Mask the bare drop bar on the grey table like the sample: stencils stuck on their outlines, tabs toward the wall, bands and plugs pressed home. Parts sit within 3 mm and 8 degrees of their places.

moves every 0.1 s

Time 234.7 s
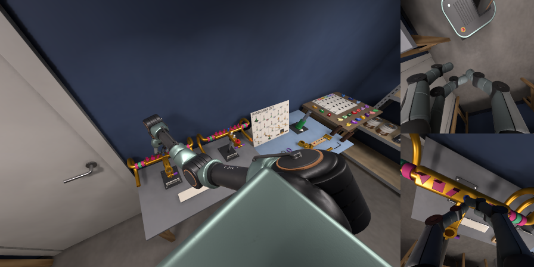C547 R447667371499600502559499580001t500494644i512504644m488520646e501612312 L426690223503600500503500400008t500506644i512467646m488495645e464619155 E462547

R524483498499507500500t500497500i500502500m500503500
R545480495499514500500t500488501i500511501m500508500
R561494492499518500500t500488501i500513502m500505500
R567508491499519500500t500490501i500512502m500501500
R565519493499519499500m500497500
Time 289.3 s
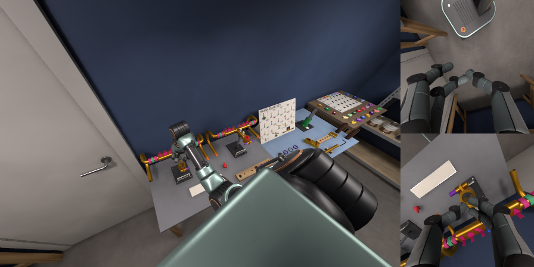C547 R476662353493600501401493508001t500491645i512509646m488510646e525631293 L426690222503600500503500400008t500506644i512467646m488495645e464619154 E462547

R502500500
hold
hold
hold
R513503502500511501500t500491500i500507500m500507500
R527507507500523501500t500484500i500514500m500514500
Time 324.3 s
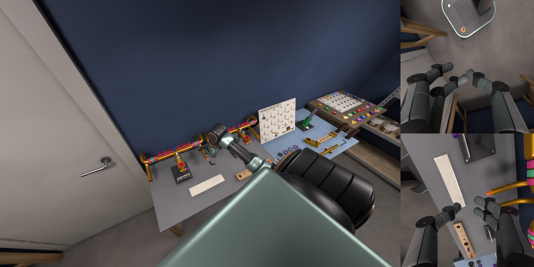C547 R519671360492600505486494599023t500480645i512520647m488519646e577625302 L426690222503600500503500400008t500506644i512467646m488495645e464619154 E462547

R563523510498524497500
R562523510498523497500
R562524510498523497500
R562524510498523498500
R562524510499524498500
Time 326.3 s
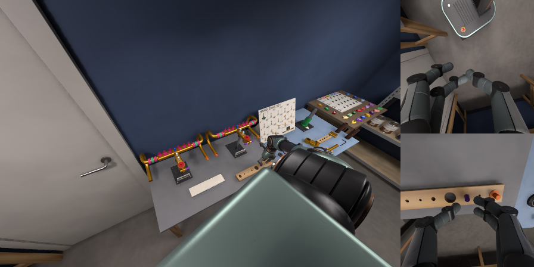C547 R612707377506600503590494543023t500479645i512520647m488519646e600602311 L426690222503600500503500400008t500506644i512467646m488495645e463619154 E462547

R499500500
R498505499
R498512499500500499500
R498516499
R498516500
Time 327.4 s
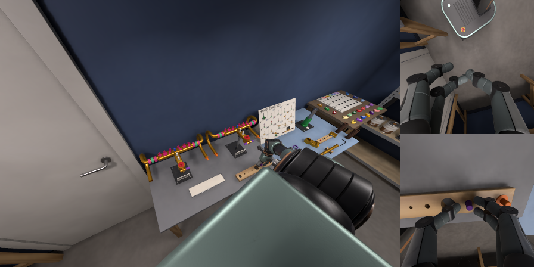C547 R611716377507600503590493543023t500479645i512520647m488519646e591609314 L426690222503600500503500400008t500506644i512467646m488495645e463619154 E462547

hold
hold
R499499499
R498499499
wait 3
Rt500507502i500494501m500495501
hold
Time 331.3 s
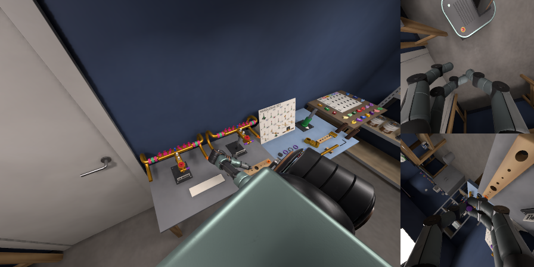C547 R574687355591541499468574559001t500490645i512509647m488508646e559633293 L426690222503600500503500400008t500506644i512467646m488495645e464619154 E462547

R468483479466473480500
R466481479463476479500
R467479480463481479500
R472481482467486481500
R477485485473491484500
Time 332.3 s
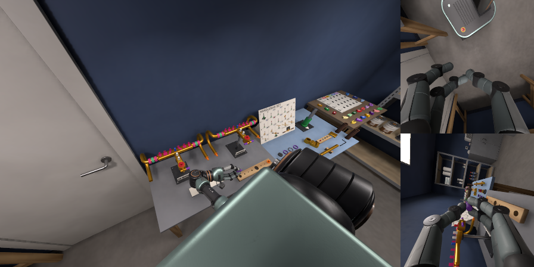C547 R553674343597507522500596474001t500490645i512509647m488508646e541636274 L426690223503600500503500400008t500506644i512467646m488495645e464619155 E462547

hold
hold
hold
hold
R501501500
R502501501
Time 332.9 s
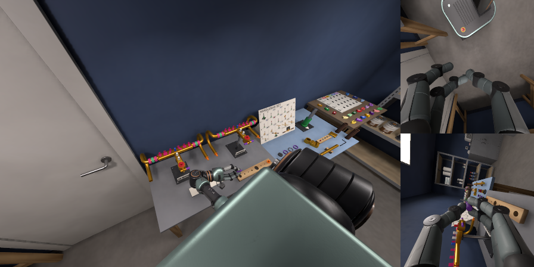C547 R553674343597507522500596473001t500490645i512509647m488508646e541636274 L426690223503600500503500400008t500506644i512467646m488495645e464619155 E462547

hold
hold
hold
B501504502
B503513507
B507527515
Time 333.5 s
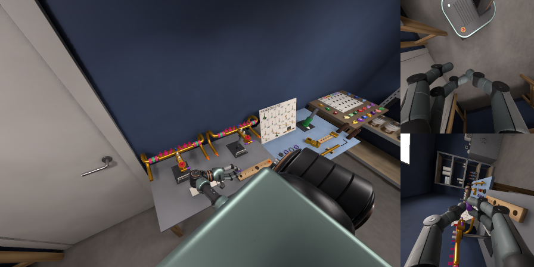C547 R553674343597507522499596473001t500490645i512509647m488508646e540636273 L426690222502600500503500400008t500506644i512467646m488495645e462619154 E462547

B510541524
B512552530
B513560534
B514564536
B514562536
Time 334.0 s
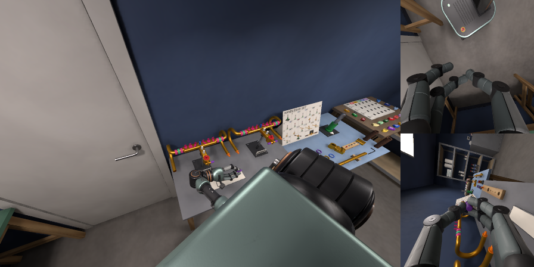C547 R553674343597506522500596473001t500490645i512509647m488508646e542636274 L426691222503600500503500400008t500506644i512467646m488495645e464619154 E462547

B513556533
B511548528
B508535520
B505521513
hold
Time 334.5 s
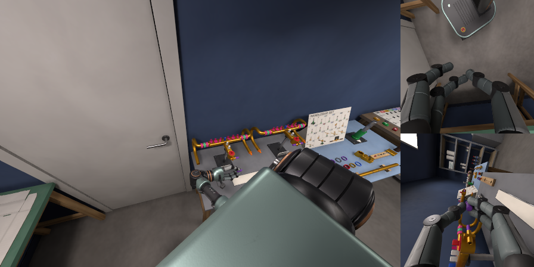C547 R555673344597506522500596474001t500490645i512509647m488508646e544636275 L428691223503600500503500400008t500506644i512467646m488495645e467619156 E462547

hold
hold
hold
hold
hold
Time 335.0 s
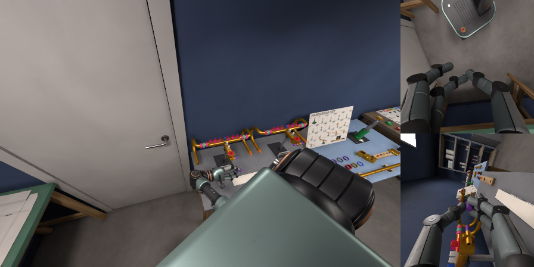C547 R553674343597507522499596473001t500490645i512509647m488508646e540636273 L426690222502600500503500400008t500506644i512467646m488495645e463619154 E462547

hold
hold
R502500500
hold
R501500500
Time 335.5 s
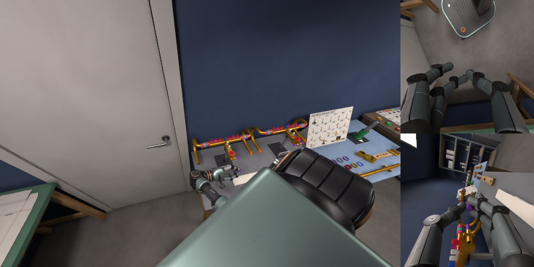C547 R553674343597507522499596473001t500490645i512509647m488508646e541636274 L426690222503600500503500400008t500506644i512467646m488495645e464619154 E462547

R495502504500499501500
R487504511500497501500
R477507519500497502500
R471510526500499502500
R470509529500501501500
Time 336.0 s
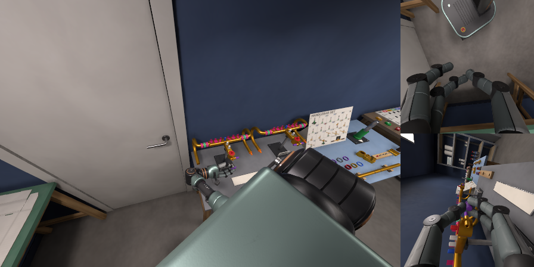C547 R545677351596509525498596474001t500490645i512509647m488508646e534635282 L426690223503600500503500400008t500506644i512467646m488495645e464619155 E462547

R474507529
R483504524500501499500
R492501519500501499500
R499499513499502500500
R501499509
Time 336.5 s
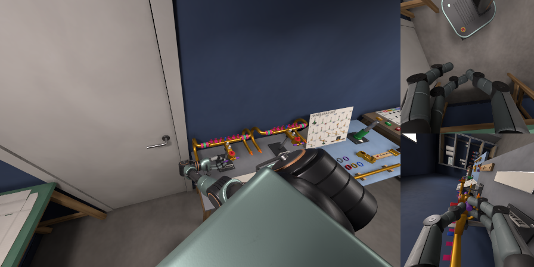C547 R537679362597507523499596473001t500490645i512509647m488508646e523629299 L427690222503600500503500400008t500506644i512467646m488495645e464619154 E462547

R502499505500501500500
hold
hold
hold
R504500499500501500500
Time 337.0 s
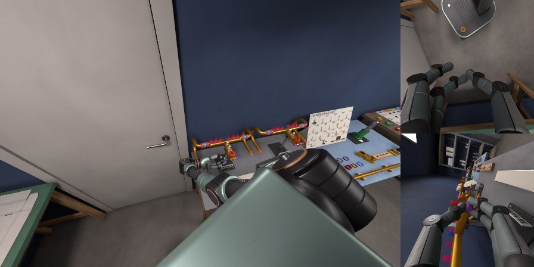C547 R537679363597507522499596473001t500490645i512509647m488508646e522628301 L426690222503600500503500400008t500506644i512467646m488495645e464619154 E462547

R508501500500502500500
R510501501500502500500
R508500501
R507499501
R507499501
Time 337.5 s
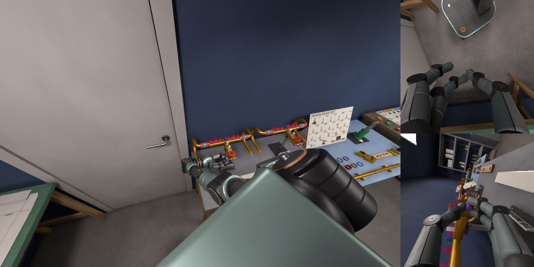C547 R541679364598507520499596473001t500490645i512509647m488508646e523628302 L426690222503600500503500400008t500506644i512467646m488495645e464619154 E462547

R507499500
R506499500
R504499500
R503500500
hold
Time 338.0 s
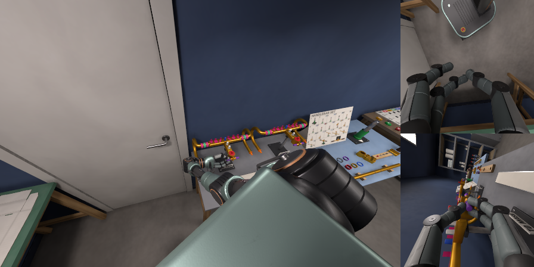C547 R543679364598507520499596473001t500490645i512508647m488508646e525629301 L426690222503600500503500400008t500506644i512467646m488495645e464619154 E462547

hold
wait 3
R502499500t500500501i500501500m500501500
R503499500t500499500i500500501m500499500
R504500500t500499500i500501500m500501500
R504500500t500497500i500503500m500502500
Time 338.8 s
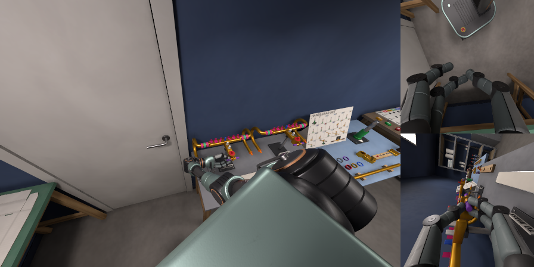C547 R544679365598507520499596473003t500489645i512509647m488509646e526629301 L427690222503600500503500400008t500506644i512467646m488495645e464619154 E462547

R504499500t500496500i500504500m500504500
R502499500t500493500i500509500m500508500
R495499498i500507500
R489499496
R487499496m500502501
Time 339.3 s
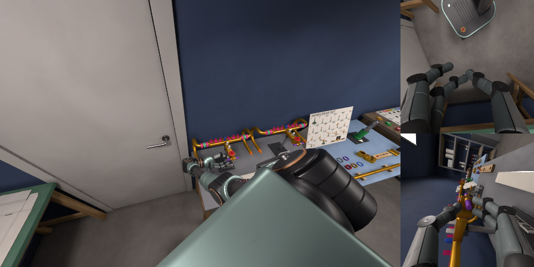C547 R541679364598507520499596473018t500482645i512518647m488517646e524629302 L426690222503600500503500400008t500506644i512467646m488495645e464619154 E462547

R488499496t500499500
R492500497496498501500
R495501499492496501500
R498501499490495502500
R499501500489495502500
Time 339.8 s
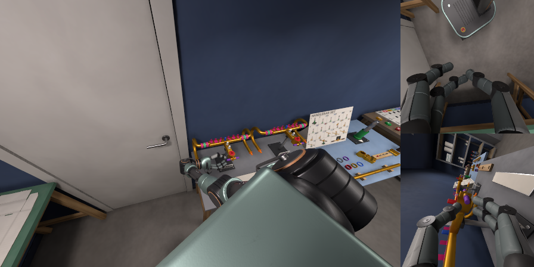C547 R537680363596511524498593463019t500481645i512518647m488517647e523629299 L427690222503600500503500400008t500506644i512467646m488495645e464619154 E462547

R500501500489495502500
R500501500491495502500
R500501500493497502500
R501500500496498501500
hold
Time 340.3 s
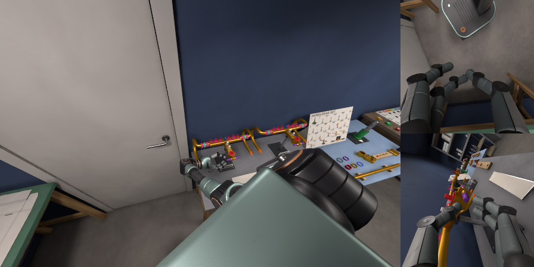C547 R537681364594517528499587451019t500481645i512518647m488517647e526631295 L426690222503600500503500400008t500506644i512467646m488495645e464619154 E462547

hold
hold
Rt500508500i500494500m500502500
Rt500510499i500492499
Rt500510499i500491499
Rt500507499i500491498
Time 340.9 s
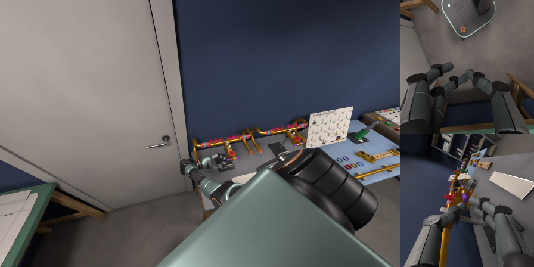C547 R537681364594517528499587451006t500491645i512510646m488519647e526632294 L426690222503600500503500400008t500506644i512467646m488495645e464619154 E462547

Rt500504499i500493498
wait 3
Rt500501500
hold
hold
R502499500
R503499500
R506499501
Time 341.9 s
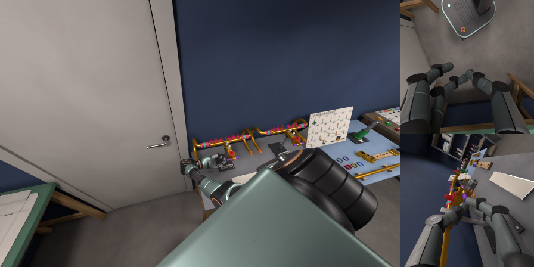C547 R538680364594517528499587451001t500494644i512505645m488519647e527632294 L426690222503600500503500400008t500506644i512467646m488495645e464619154 E462547

R508500501
R511500502
R514500504t500501499i500499500
R519500505
R523500506t500502499i500498502
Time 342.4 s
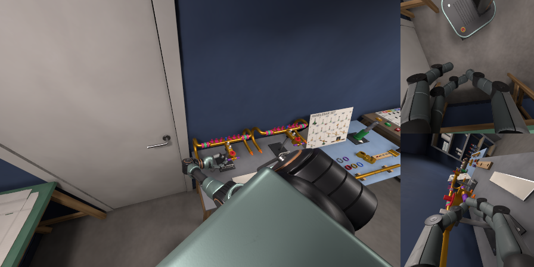C547 R541681365594517528498587451001t500494644i512505643m488519647e531632295 L427691223503600500503500400008t500506644i512467646m488495645e466619155 E462547

R522501506t500503498i500497503
Ri500495503
Rt500504499i500493503
hold
R519499506
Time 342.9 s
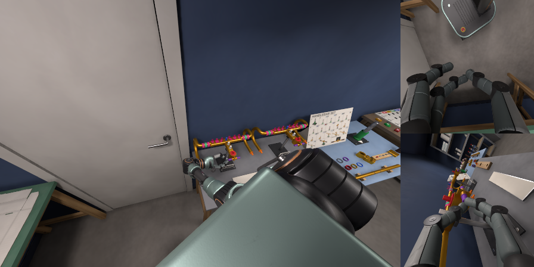C547 R542681365595518527498587451002t500492644i512503643m488519647e532632295 L428691223503600500503500400008t500506644i512467646m488495645e468619155 E462547

R506499502
R492501497502501501500
R490505488515507507500t500503499i500502499
R493510479530514513500t500505497i500506497
R504511476538519515500t500503499i500503498
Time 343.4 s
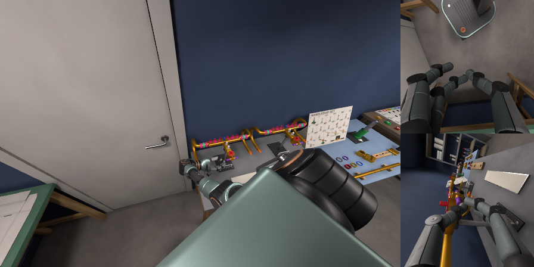C547 R536683360595521522486595471000t500494644i512504645m488519647e524631294 L426690222502600500503500400008t500506644i512467646m488495645e463619154 E462547

R514511479540521515500t500501500
R525512481541523515500t500499500
R532513483541523515500t500499500
R536513484541524515500i500499500
R537512485541525514500
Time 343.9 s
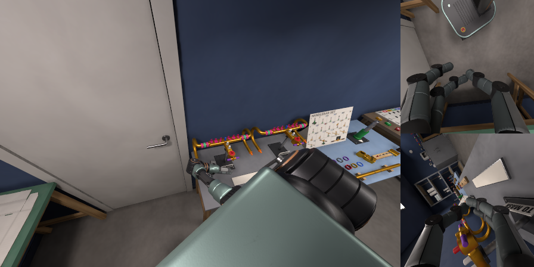C547 R548690350593537505465581548001t500494644i512505644m488519647e537635290 L427690222503600500503500400008t500506644i512467646m488495645e464619154 E462547

R536511486540526513500
R536511487539527512500
R536510489538529511500
R538509491537531511500
R537508495535533511500
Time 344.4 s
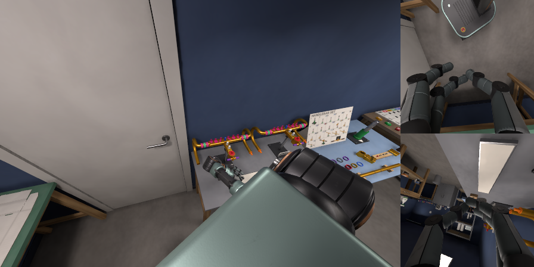C547 R567696344582556493492523597001t500494644i512505644m488519647e559634286 L426690223503600500503500400008t500506644i512467646m488495645e464619155 E462547

R536508499533535511500
R535507503531537510500
R533506505528538509500
R532505509527541510500
R530504512525542510500
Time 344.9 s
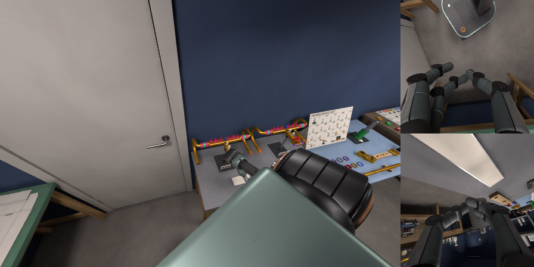C547 R584701345562576481554476581001t500494644i512505644m488519647e584624294 L426690222503600500503500400008t500506644i512467646m488495645e464619154 E462547

R529502515523543510500
R528501517522543511500
R526500518521542511500
R526500519521544511500
R525499519520544511500
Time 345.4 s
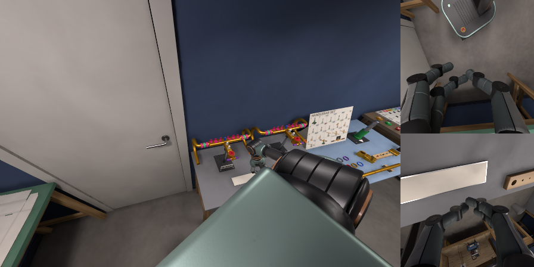C547 R597702354530593479595471509001t500494644i512505644m488519647e602605304 L426690222503600500503500400008t500506644i512467646m488495645e463619154 E462547

R524499518519543511500
R520499516517537509500
R515499513513530508500
R509499508509520506500
R507499505506513503500
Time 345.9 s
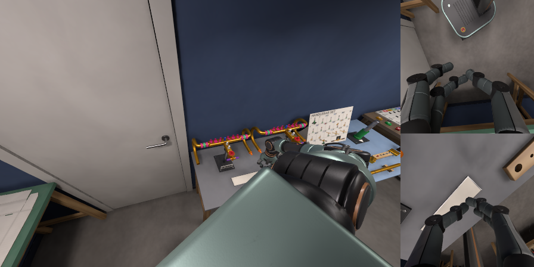C547 R606702363507600494585491449001t500494644i512505644m488519647e609592307 L426690222502600500503500400008t500506644i512467646m488495645e463619154 E462547

R503499502503506501500
hold
hold
hold
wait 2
R498499498
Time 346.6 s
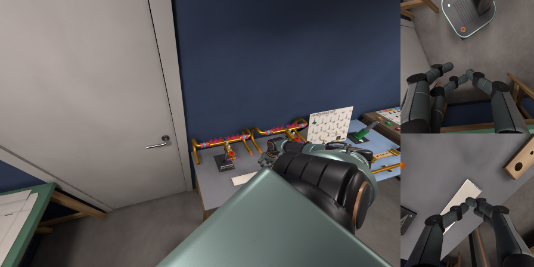C547 R607702363506600496583493444001t500494644i512505644m488519647e610591307 L426690222503600500503500400008t500506644i512467646m488495645e463619154 E462547

hold
hold
hold
B499498499
B497490496
B494479492
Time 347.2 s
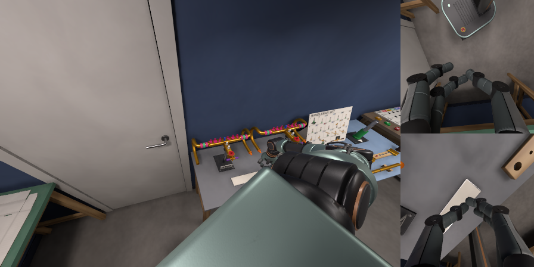C547 R608702363506600496583493444001t500494644i512505644m488519647e611591307 L427691223503600500503500400008t500506644i512467646m488495645e465619155 E462547

R502500500 B491467488
B488456484
B485447480
B483441478
B481437476
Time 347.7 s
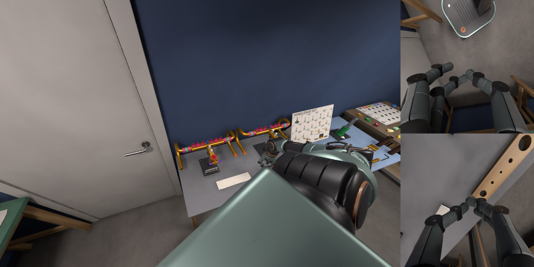C547 R607702363506600496583493444001t500494644i512505644m488519647e610591307 L426690222503600500503500400008t500506644i512467646m488495645e464619154 E462547

B480435475
B480435474
B481435474
B483440477
B484446479
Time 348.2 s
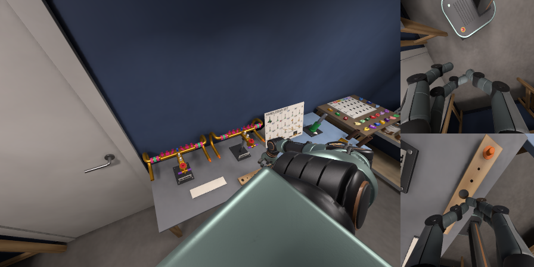C547 R606702363505600496583493444001t500494644i512505644m488519647e609591307 L426690222502600500503500400008t500506644i512467646m488495645e463619154 E462547

B486453482
B489462485
B492473490
B495484494
hold
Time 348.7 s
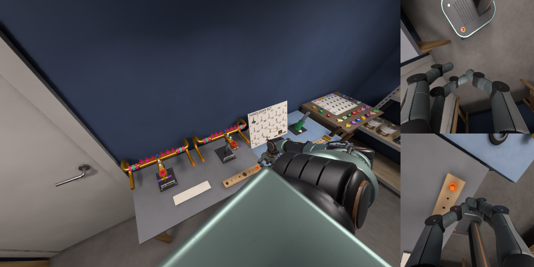C547 R606703363505600496583493444001t500494644i512505644m488519647e609590306 L425690222502600500503500400008t500506644i512467646m488495645e461619153 E462547

hold
hold
hold
hold
hold
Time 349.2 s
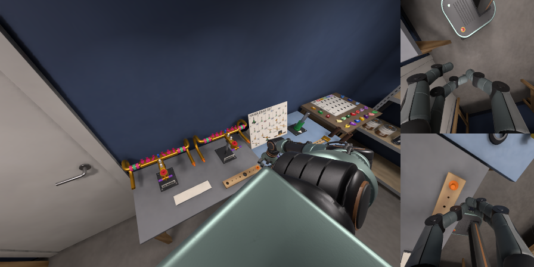C547 R607702363506600496583493444001t500494644i512505644m488519647e611591307 L427690223503600500503500400008t500506644i512467646m488495645e464619155 E462547

hold
hold
hold
R495501507t500491502i500509503m500494500
R493505516t500485502i500515503m500501500
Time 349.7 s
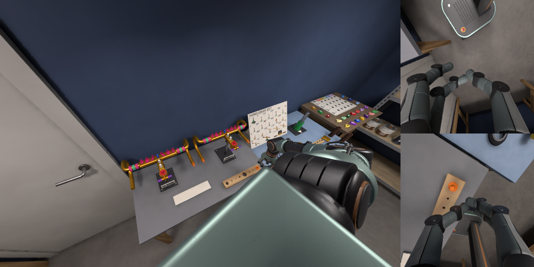C547 R607702364506600496583493444003t500493644i512506645m488518647e610592307 L426690222503600500503500400008t500506644i512467646m488495645e463619155 E462547

R491508522501501500500i500513502m500501500
R491508522i500508500
R493506516
R495504509500500499500
hold
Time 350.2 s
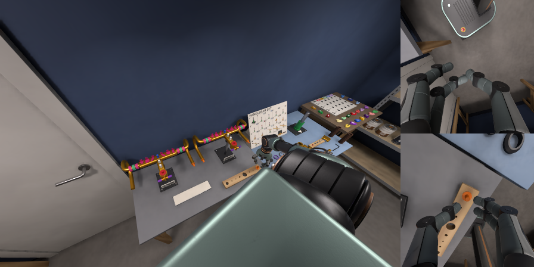C547 R603706373506600496582493443023t500479646i512519646m488519647e600603309 L426690222502600500503500400008t500506644i512467646m488495645e463619154 E462547

hold
R500499499
hold
hold
R499506499
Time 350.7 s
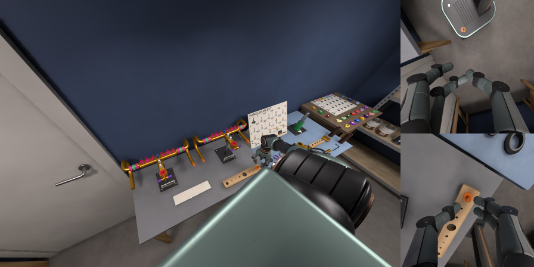C547 R603707374506600496582493443023t500479646i512520646m488519647e599604310 L426690222503600500503500400008t500506644i512467646m488495645e463619154 E462547

R499513499
R499517498
R499516499500500500500
R499513499
R499508499
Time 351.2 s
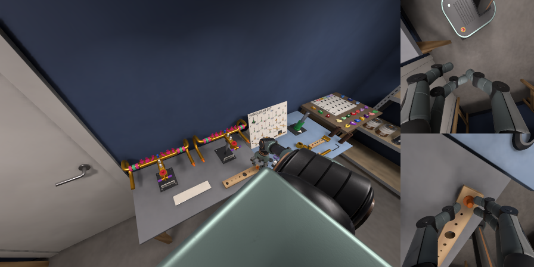C547 R603714373506600496582493443023t500479646i512520646m488519647e592610311 L426690222503600500503500400008t500506644i512467646m488495645e464619154 E462547

R499503499
R500500499
R500499499
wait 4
R500499500
hold
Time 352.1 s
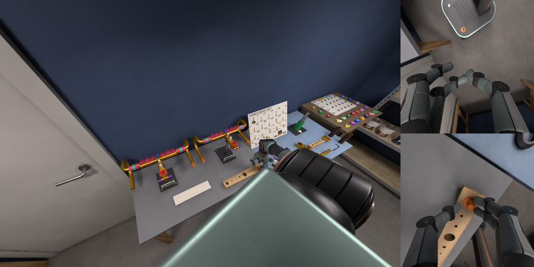C547 R603716373506600496582493443023t500479646i512520646m488519647e591610312 L426690222503600500503500400008t500506644i512467646m488495645e464619154 E462547

hold
hold
Rt500508500i500495501m500494500
hold
Rt500509500i500494500m500493500
Rt500506499i500493499m500494499
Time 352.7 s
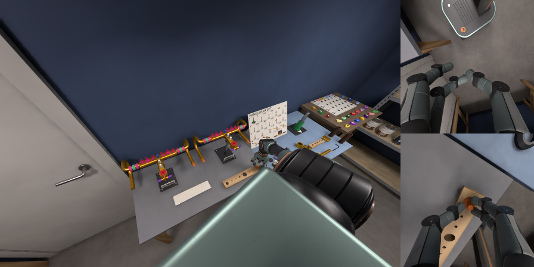C547 R603716373506600496582493443008t500488646i512514647m488513647e591610312 L426690222503600500503500400008t500506644i512467646m488495645e464619154 E462547

Rt500504500
Rt500502500
Ri500497500m500499500
Rt500502499i500496499m500499500
Rt500503499i500495499m500498500
Ri500495499m500497500
